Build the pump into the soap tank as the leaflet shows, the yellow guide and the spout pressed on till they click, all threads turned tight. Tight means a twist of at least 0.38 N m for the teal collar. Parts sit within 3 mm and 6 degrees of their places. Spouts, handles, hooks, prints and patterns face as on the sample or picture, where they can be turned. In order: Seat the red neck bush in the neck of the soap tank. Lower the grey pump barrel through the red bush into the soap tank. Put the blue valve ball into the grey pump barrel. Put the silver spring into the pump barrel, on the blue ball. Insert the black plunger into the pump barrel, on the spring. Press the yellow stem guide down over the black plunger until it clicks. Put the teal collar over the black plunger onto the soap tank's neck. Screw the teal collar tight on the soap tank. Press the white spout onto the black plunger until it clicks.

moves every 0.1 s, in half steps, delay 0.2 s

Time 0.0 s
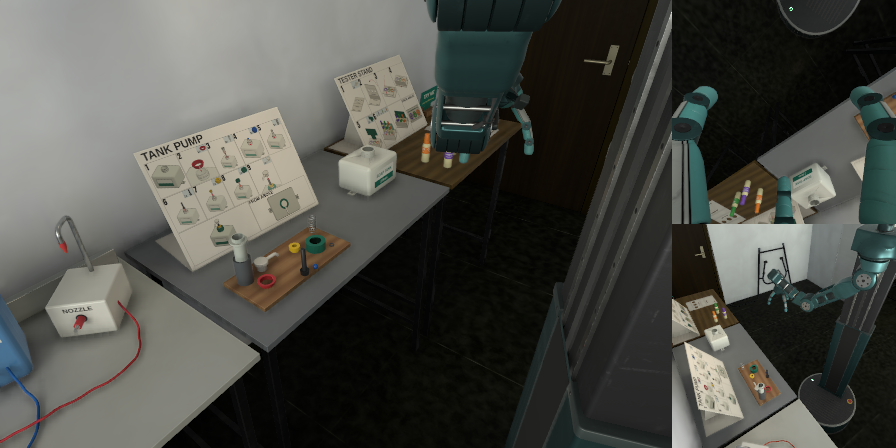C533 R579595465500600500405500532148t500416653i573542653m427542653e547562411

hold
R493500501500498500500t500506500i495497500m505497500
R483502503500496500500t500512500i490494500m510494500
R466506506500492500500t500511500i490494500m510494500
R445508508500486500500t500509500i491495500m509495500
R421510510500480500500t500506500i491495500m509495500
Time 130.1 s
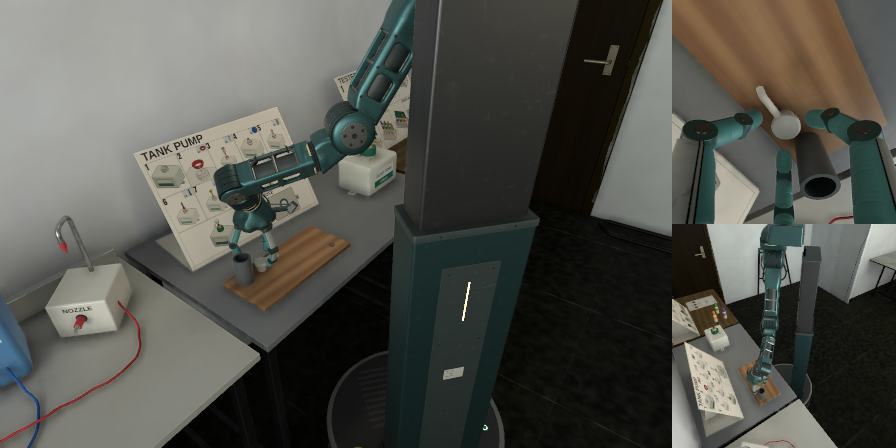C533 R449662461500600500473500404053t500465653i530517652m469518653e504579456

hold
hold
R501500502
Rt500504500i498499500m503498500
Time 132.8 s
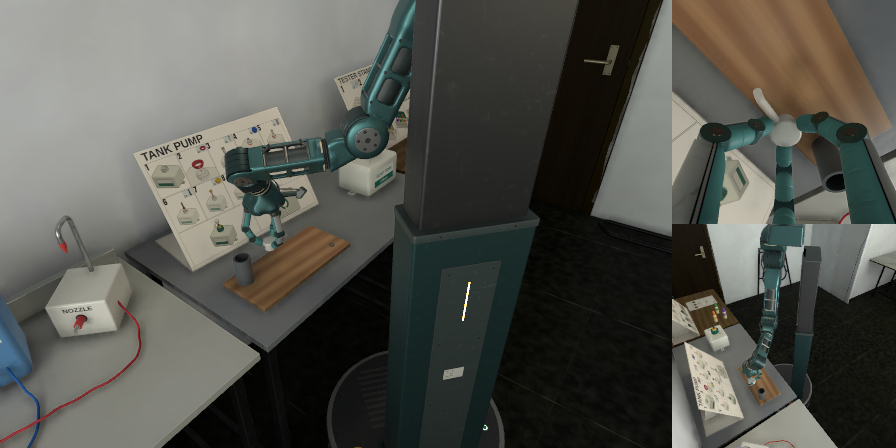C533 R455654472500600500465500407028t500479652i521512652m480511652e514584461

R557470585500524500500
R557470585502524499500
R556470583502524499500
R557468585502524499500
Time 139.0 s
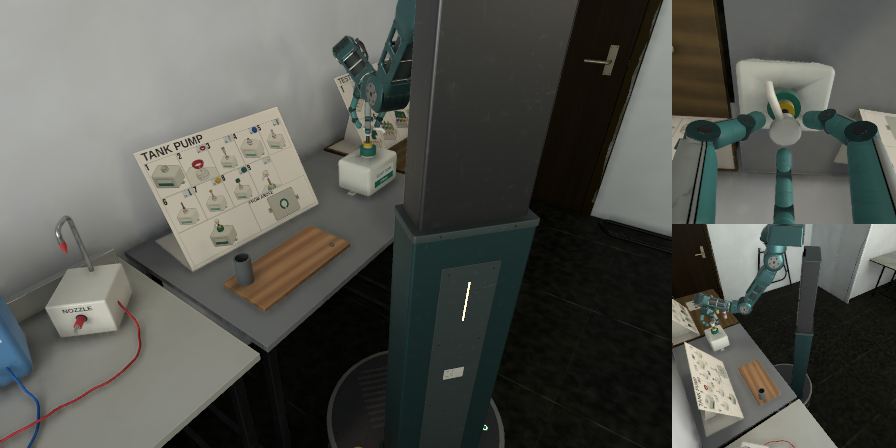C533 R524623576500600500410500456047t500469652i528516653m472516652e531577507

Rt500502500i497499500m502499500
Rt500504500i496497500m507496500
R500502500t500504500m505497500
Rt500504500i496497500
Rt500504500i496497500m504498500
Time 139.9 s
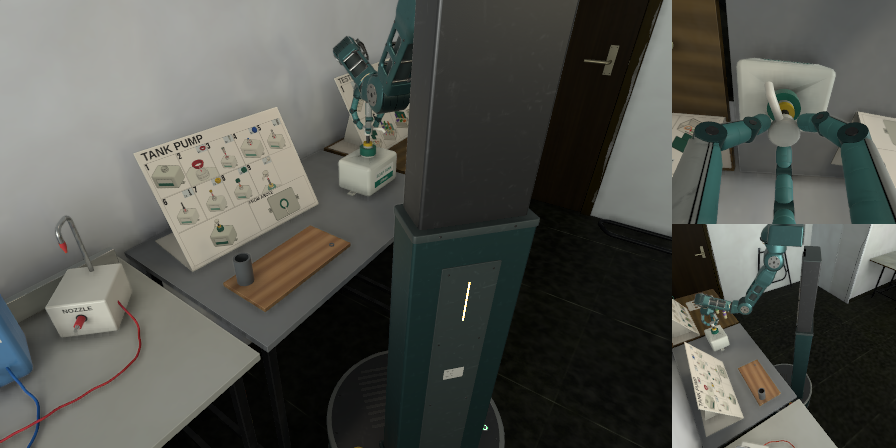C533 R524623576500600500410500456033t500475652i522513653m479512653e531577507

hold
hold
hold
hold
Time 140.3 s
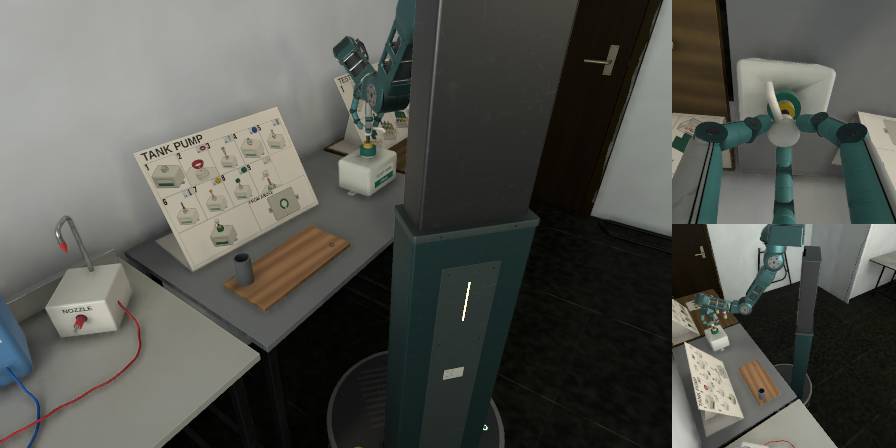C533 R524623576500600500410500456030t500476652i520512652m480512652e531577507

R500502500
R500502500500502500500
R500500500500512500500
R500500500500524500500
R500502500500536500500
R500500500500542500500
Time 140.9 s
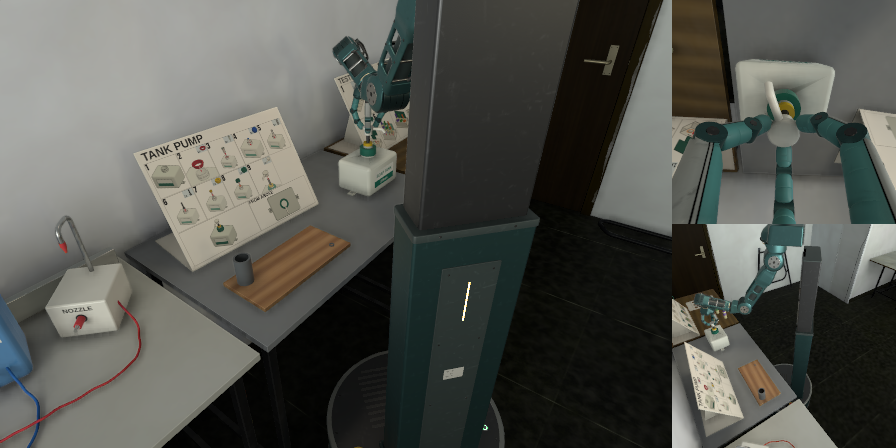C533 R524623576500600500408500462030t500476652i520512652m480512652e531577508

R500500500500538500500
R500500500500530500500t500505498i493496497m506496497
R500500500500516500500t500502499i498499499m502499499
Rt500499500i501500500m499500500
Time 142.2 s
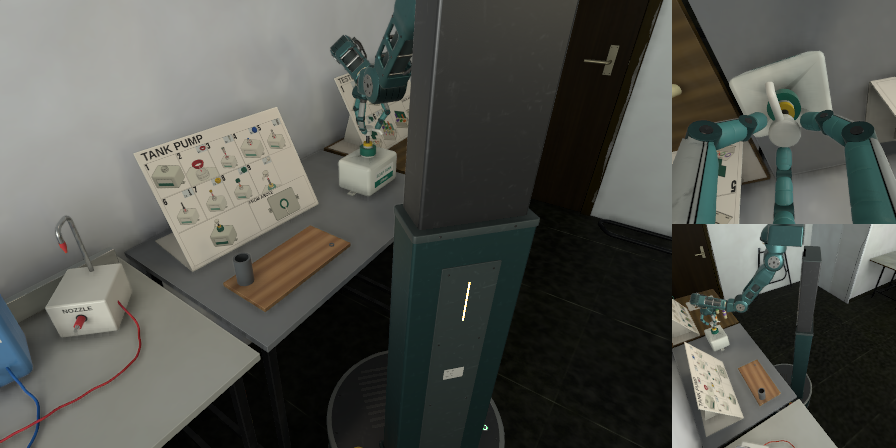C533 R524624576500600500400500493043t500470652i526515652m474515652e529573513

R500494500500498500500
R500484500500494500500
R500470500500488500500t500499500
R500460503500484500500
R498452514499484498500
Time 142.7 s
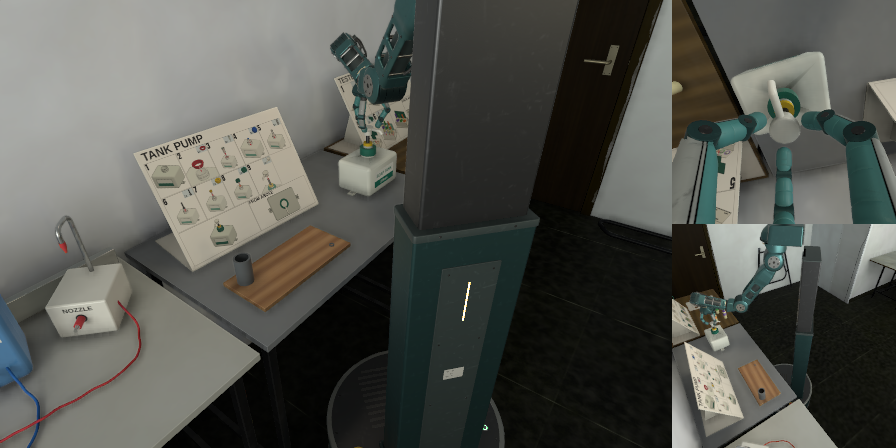C533 R524620576500600500401500488044t500470652i526515652m474515652e529574513

R494448526500490500500t500496500i504502500m496502500
R491450543500500500500t500491500i508505500m491505500
R491454553500506500500t500488500i511506500m489506500
R490456556500510500500
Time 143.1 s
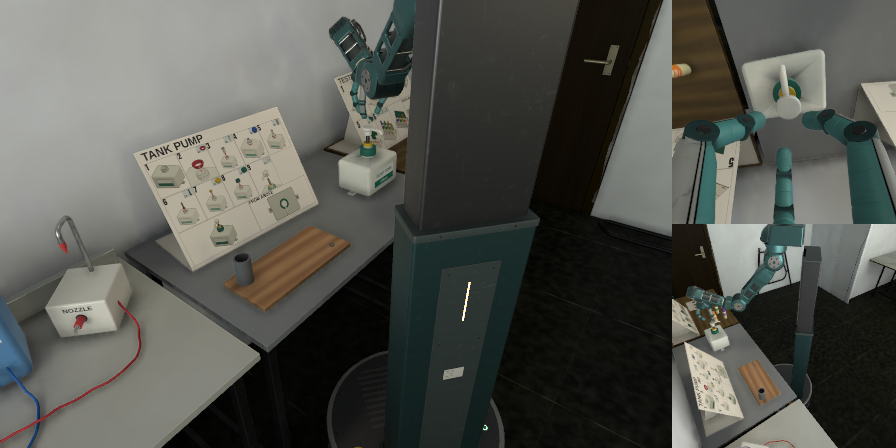C533 R523609581500600500402500481052t500465652i529517652m471517652e527569518

R491462550500510500500
R492472535500506500500
R495482521500504500500
hold
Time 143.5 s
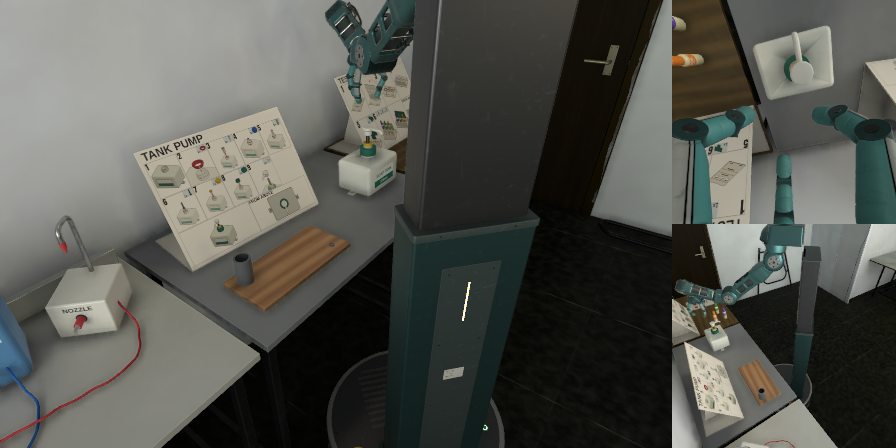C533 R521601592500600500401500487070t500456652i537522652m463522652e524557528

R500498503
R500500500
hold
hold
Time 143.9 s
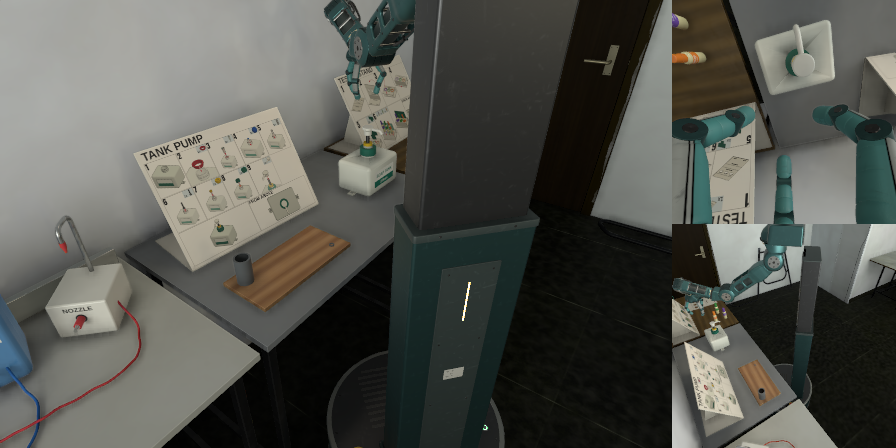C533 R521600593500600500401500489070t500456652i538522652m463522652e524555530

hold
hold
hold
hold
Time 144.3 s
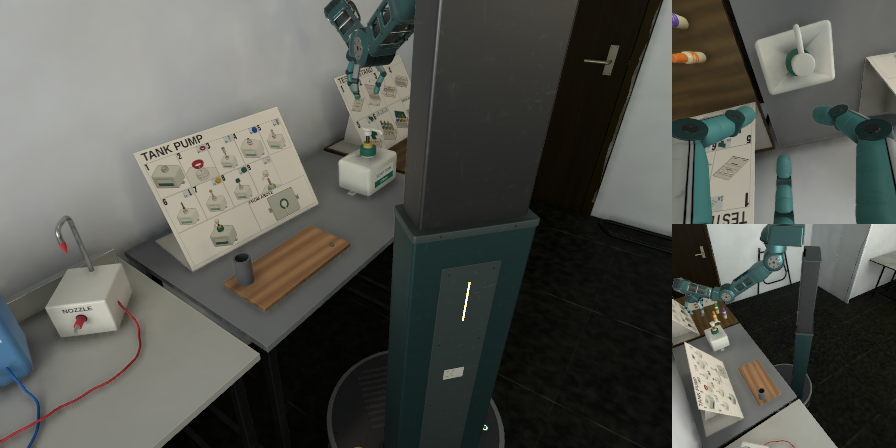C533 R521600593500600500401500488070t500456652i538522652m463522652e524556530

hold
hold
hold
hold
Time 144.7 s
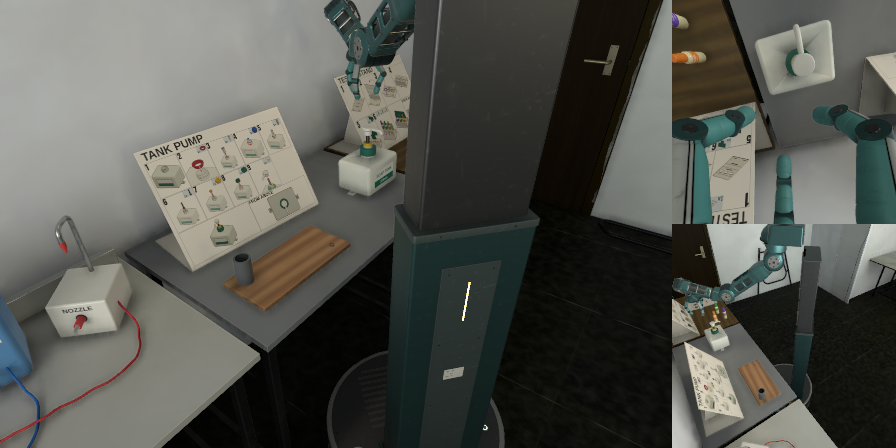C533 R521600593500600500401500488070t500456652i538522652m463522652e524556530

done
